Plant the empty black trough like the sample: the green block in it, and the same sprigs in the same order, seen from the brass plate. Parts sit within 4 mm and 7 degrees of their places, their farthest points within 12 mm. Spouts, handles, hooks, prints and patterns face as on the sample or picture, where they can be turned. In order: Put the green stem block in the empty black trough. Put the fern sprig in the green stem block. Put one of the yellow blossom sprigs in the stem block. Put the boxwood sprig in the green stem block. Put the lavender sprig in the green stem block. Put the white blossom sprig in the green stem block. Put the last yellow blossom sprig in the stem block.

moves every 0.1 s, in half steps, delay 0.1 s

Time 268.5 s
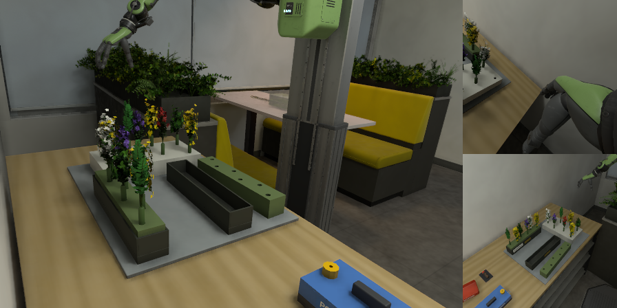C519 R395533578500600500429500429096t515488623i521606624m504606625r487607622e453433626

hold
R500494500
R500484500e500486500
R500478500e500478500
R502480500e500482500
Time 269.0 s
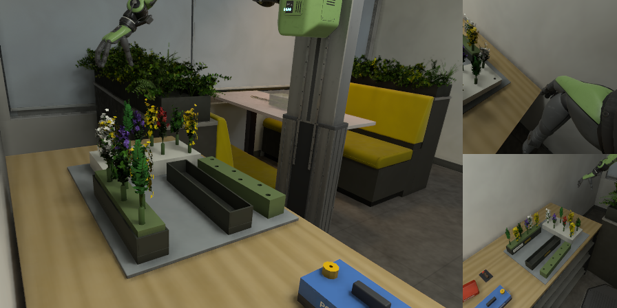C519 R395531578500600500429500429096t515488623i521606624m504606625r487607622e453432626

hold
hold
hold
hold
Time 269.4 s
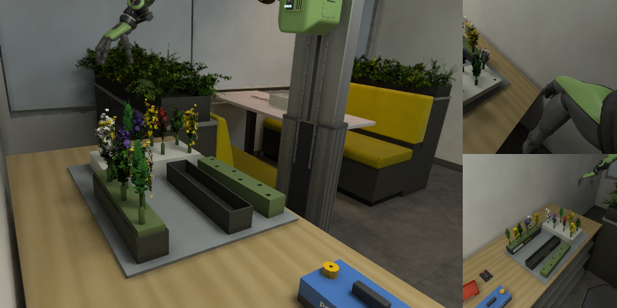C519 R395529578500600500429500429096t515488623i521606624m504606625r487607622e453430626

R500500498
B500500501
B500500506
B500500514
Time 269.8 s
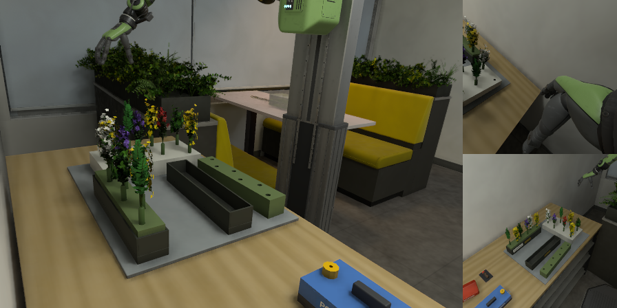C519 R395529577500600500430500429096t515488623i521606624m504606625r487607622e453430626

B500500522
B500500529
R501500496 B500500536
B500500543
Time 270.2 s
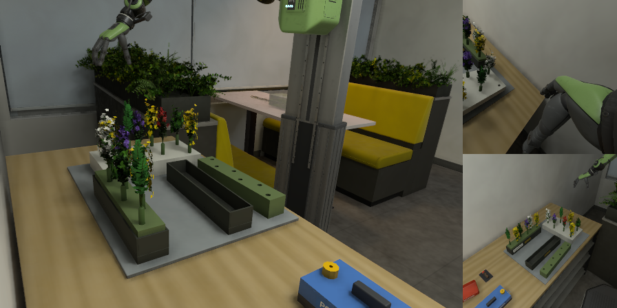C519 R397529565500600500435500424096t515488623i521606624m504606625r487607622e451430619

B500500549
R500500498 B500500556
B500500561
R501498496 B500500566
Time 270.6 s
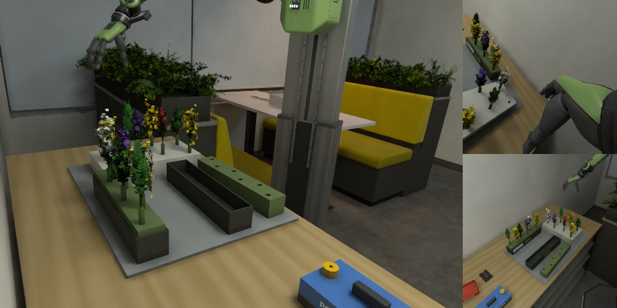C519 R404529538500600500447500415096t515488623i521606624m504606625r487607622e449430601

B500500570
R502498498 B500500575
B500500578
B500500581
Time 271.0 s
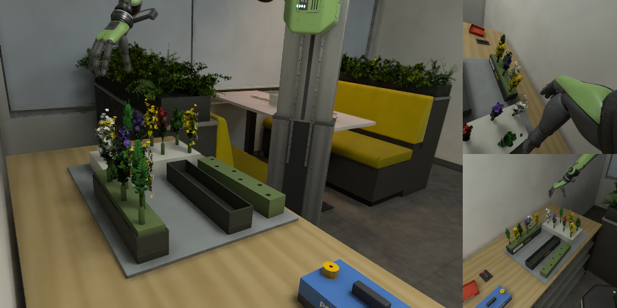C519 R417529507500600500464500407096t515488623i521606624m504606625r487607622e450429574

B500500583
B500500584
B500500585
R502500500 B500500585
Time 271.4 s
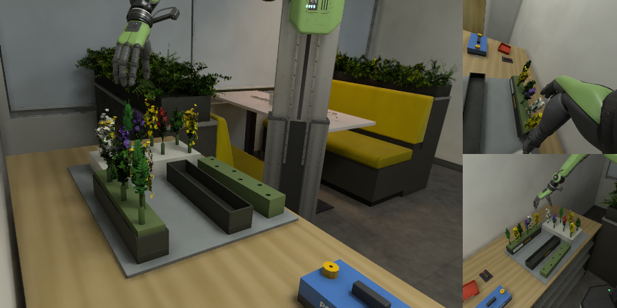C519 R447529467500600500491500400096t515488623i521606624m504606625r487607622e459429544

B500500585
B500500584
B500500582
B500500579
